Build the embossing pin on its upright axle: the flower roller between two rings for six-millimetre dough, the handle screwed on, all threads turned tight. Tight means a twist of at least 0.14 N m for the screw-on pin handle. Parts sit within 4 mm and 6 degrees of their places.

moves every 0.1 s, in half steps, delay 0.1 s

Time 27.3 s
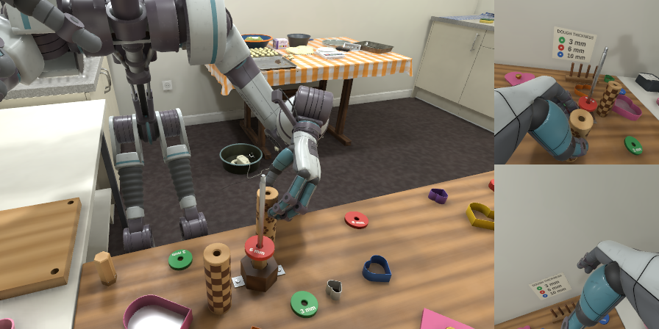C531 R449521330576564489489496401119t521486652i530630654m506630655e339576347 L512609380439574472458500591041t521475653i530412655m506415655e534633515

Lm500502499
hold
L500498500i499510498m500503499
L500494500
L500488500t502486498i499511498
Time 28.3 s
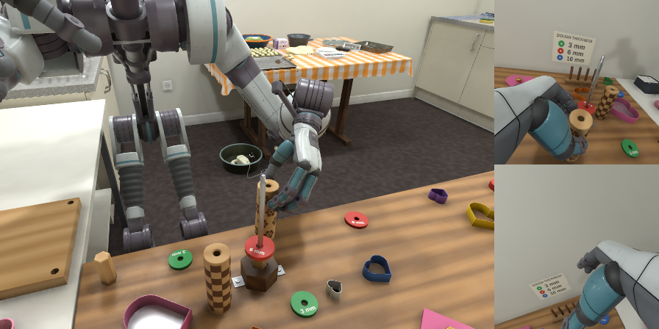C531 R449521330576564489489497401119t521486652i530630654m506630655e339576347 L512604380439574472458500591038t521472653i530413655m506415654e537632512

hold
hold
hold
L502482501500504500500
L504460500501508498500
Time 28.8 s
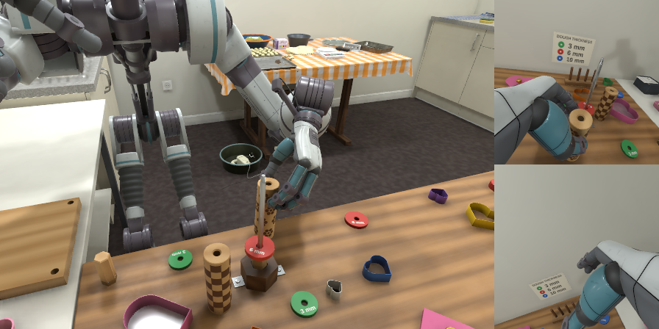C531 R449521330576564489489496401119t521486652i530630654m506630655e339576347 L511603380439574472459500591037t521472653i531413655m506415654e537632511

L506434499501514498500
L507414497501518498500
L508400495501520498500e573446428
L509394494501522498500e571442420
L505394489501522498500e569434416
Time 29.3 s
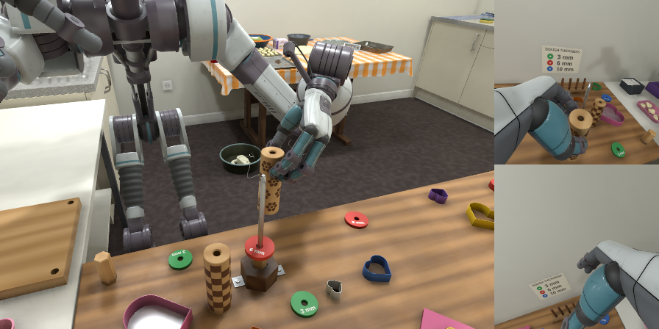C531 R449521330576564489489496401119t521486652i530630654m506630655e339576347 L513582380437575482473500596037t521472653i531413655m506415654e553622499

L503396480501520498500e568424417
L497402470500520500500e565416423
L495410462502518501500e550422416
L493418451502516501500e529436400
L488424440500516500500e513446392
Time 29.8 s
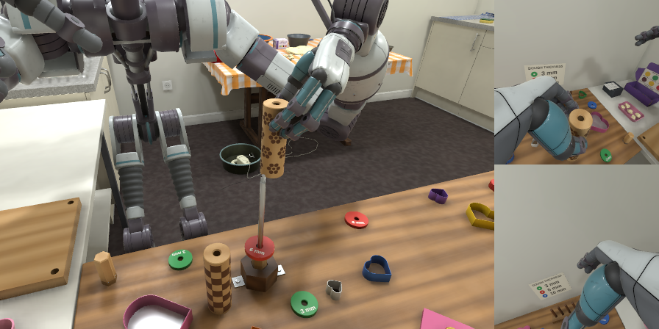C531 R449521330576564489489496401119t521486652i530630654m506630655e339576347 L513555373436577495491498600037t521472653i531413655m506415654e570601476

L482438430498516499500e511442403
L478454422498516499500e501450408
L478474432500512500500
L482492449500508500500
L490502470
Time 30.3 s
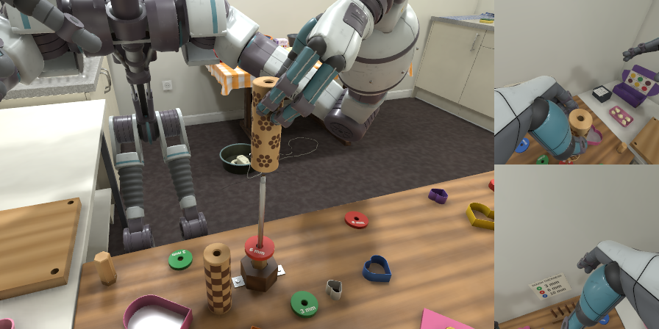C531 R449521330576564489489496401119t521486652i530630654m506630655e339576347 L508543355437577505505497600037t521471653i531413655m506415654e571588450

L496502491
hold
hold
hold
L500502500498500499500
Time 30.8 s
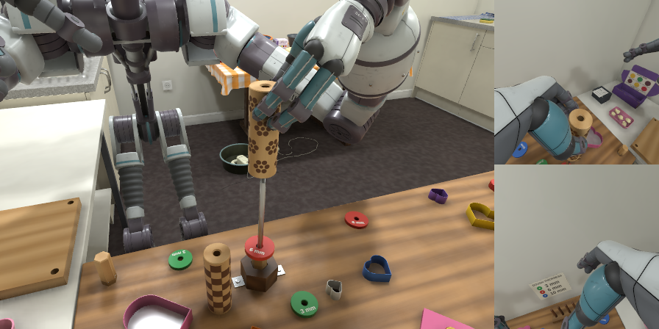C531 R449521330576564489489496401119t521486652i530630654m506630655e339576347 L507543353437577505506498600037t521472653i531413655m506415654e570587446

L502506501
L501508503
L501508503t504483496i498515496
L500508500
L500508500
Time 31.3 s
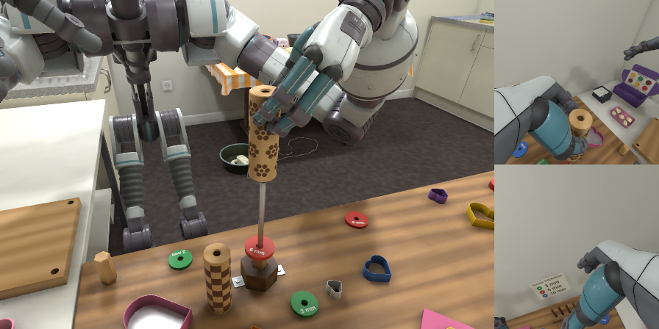C531 R449521330576564489489496401119t521486652i530630654m506630655e339576347 L507545353437578505506499600037t521472653i530413655m505415654e570589448

L500510500
L500510500
L500510500
L500508500
L500508500
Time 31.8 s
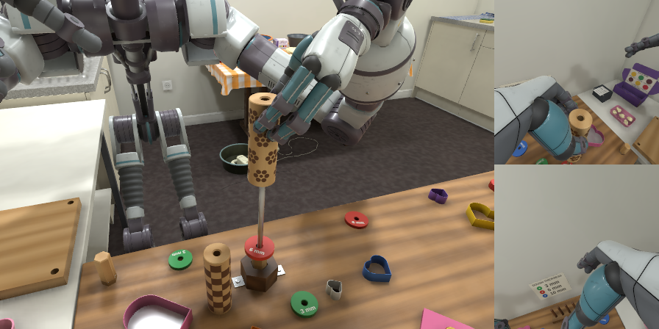C531 R449521330576564489489497401119t521486652i530630654m506630655e339576347 L507548353437578505506499600037t522472653i529413655m505416654e569590449

L500508500
L501506498
Lt502483496m501502499
L500500500
hold
hold
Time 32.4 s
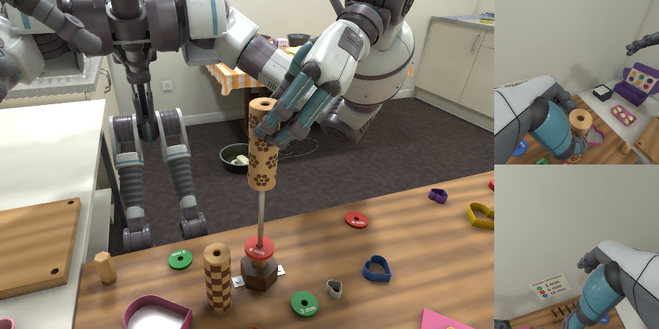C531 R449521330576564489489497401119t521486652i530630654m506630655e339576347 L507550353437578505506499600037t522472653i529413655m506416654e569591450

L500510500
L500524500
L500544500
L502564501
L502578501
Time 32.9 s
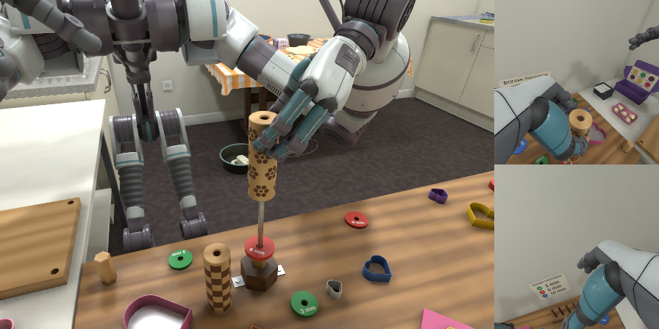C531 R449521330576564489489497401119t521486652i530630654m506630655e339576347 L507557353437578505506499600037t522472653i529413655m506416654e569594453

L500584500
L498584499
L500580500498502499500t501482496i500514496m500502500e479542537
L500566500
L500550500
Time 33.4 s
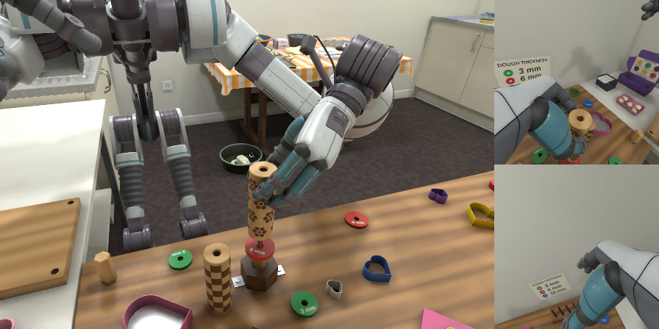C531 R449521330576564489489497401119t521486652i530630654m506630655e339576347 L507579353437578505507500600037t521472653i529413655m506415654e565605464

L501532498
L500524500
L500516500
hold
hold
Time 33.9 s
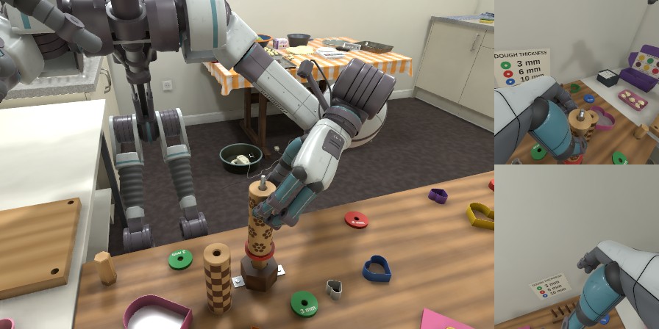C531 R449521330576564489489496401119t521486652i530630654m506630655e339576347 L507587353437578505507499600037t520472653i530413655m506415654e563609469

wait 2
Lt503483497i500514497
Lt502490499i499505500m500505498
Lt502505503i498489503m501518483
Lt501523502i498469501m502531459
Lt499535499i493463498m502526452
Lt499523497m502515462
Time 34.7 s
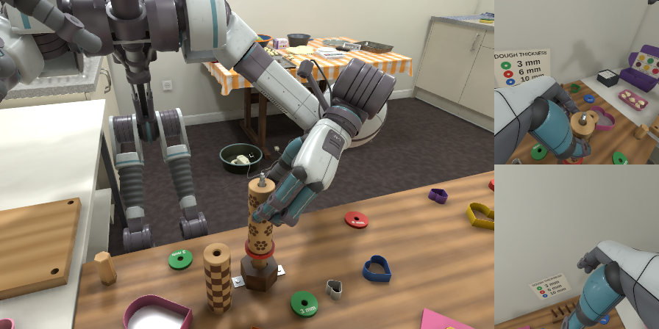C531 R449521330576564489489497401119t521486652i530630654m506630655e339576347 L507587353437578505507500600051t523487656i528399658m506431637e563609469

Lt500517497i496487496m501501480
Lt500508498i499495498m500501490
Lm500501494
hold
hold
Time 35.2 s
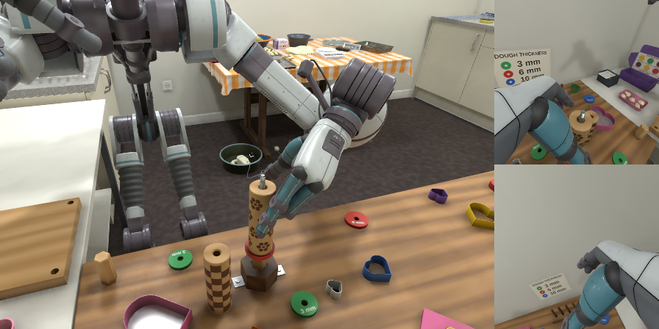C531 R449521330576564489489496401119t521486652i530630654m506630655e339576347 L507586353437578505507500600082t522513652i522375654m508446594e563609469

hold
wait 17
L515498507500494500500t500493501i499503500
L533494516500486500500t500490501i499506500
L553490528499478502500t500488501i500507500
L567490540499472502500t500489500i500506498
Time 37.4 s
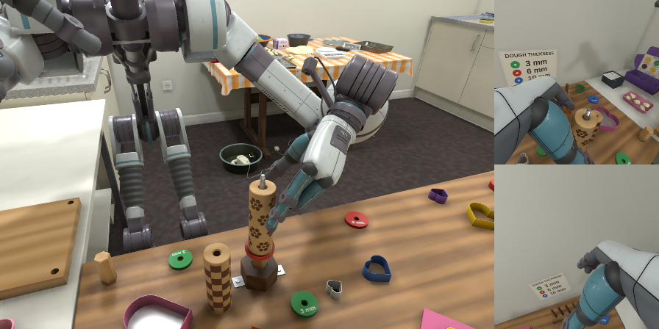C531 R449521330576564489489497401119t521486652i530630654m506630655e339576347 L512586355437578500500500600070t522506653i521384656m508446593e564608472

L575494549499468502500t500489500i500504498
L579498554500466500500t500490500i500505499e506496596
L577504558500466500500t500491499i500507500
L572510562499466502500t500490494i500509496
L570518565499466502500t501490489i501510490
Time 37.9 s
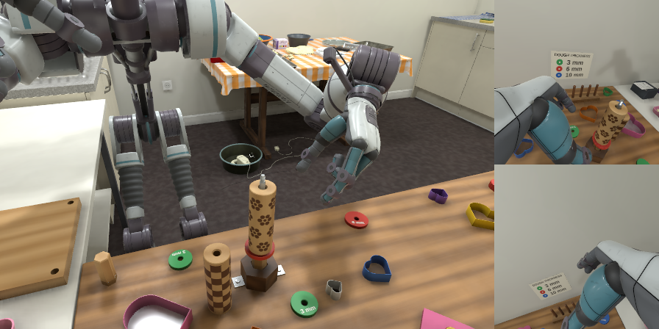C531 R449521330576564490489497401119t521486652i530630654m506630655e339576347 L533585368439577480469501595049t522489652i522394654m508446593e566607497

L569524567500466500500t500496494i500505493e462526592
L564528568500464500500t500500497i501503493e449534581
L561534569502464501500t501496493i502507489e440538578
L558540569501466503500t502498495i501502495e432540575
L555546570499466502500t499500498i499498501e422542572
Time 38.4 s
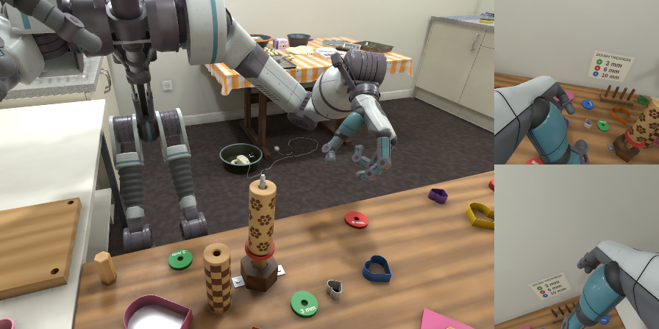C531 R449520330576564489489497401119t521486652i530630654m506630655e339576347 L551592386448576460440501580033t523479641i524407639m508446593e555614521

L554550569500466500500t499502501e418542564
L553554566500464500500
L551560562502464501500
L547566557502466501500
L545568549500466500500
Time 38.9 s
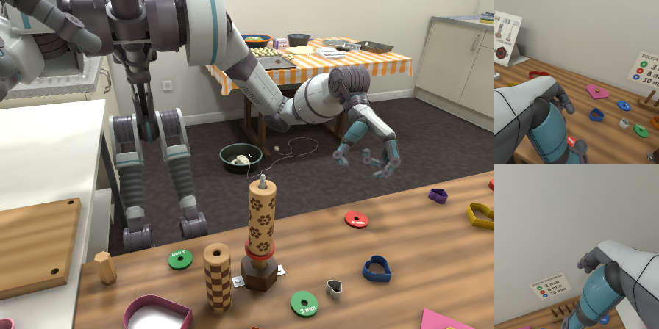C531 R449521330576564489489497401119t521486652i530630654m506630655e339576347 L566605403463575445417500556036t523481641i523403642m508446593e532625538

L540568541500468500500
L528554527500476500500
L517540515502484501500
L507522507
L502508501500498500500
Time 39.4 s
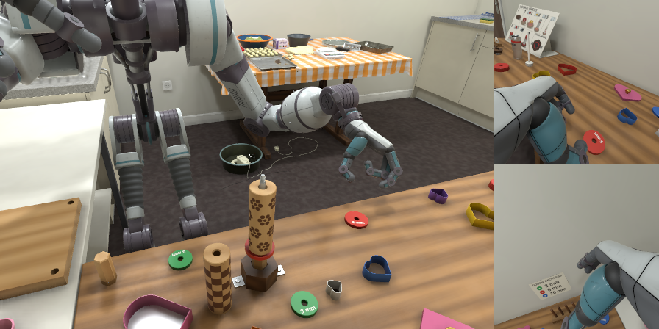C531 R449521330576564489489496401119t521486652i530630654m506630655e339576347 L575619411475574438407500537036t523481641i523403642m508446593e514633543

hold
hold
L494508487
L488520474
L482532458
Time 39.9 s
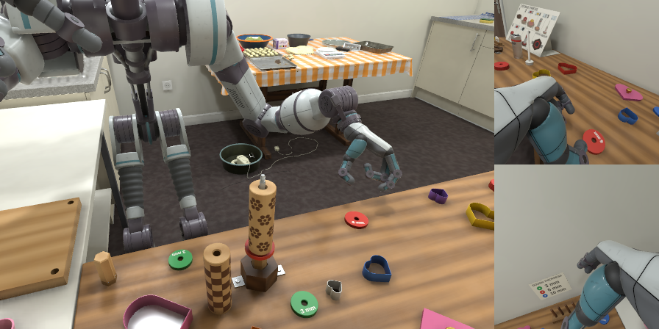C531 R449521330576564489489496401119t521486652i530630654m506630655e339576347 L574620409476574438407500536036t523481641i523403642m508446593e513633543

L478542449
L479544454
L483542466
L490538478
L494532487
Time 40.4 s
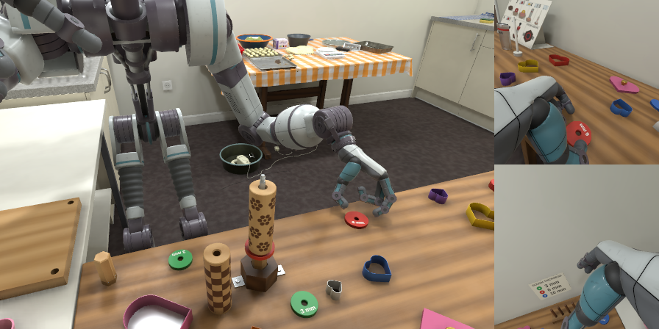C531 R449521330576564489489496401119t521486652i530630654m506630655e339576347 L569631398475574438407500537036t523481641i523403642m508446593e509639535

L497518493
hold
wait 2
L499502502
L499506502
L499506502
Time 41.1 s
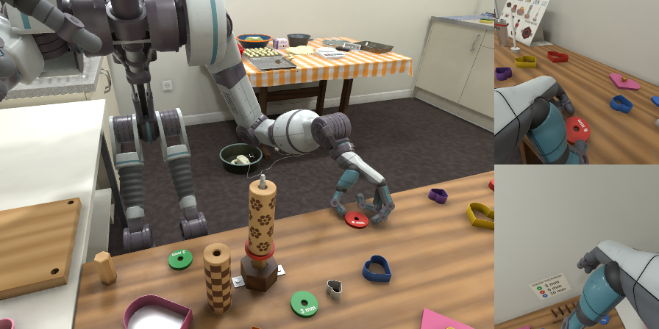C531 R449521330576564489489496401119t521486652i530630654m506630655e339576347 L569635397475574438407500537036t523481641i523403642m508446593e507640534

L500506500
L502508501
L500500500
hold
hold
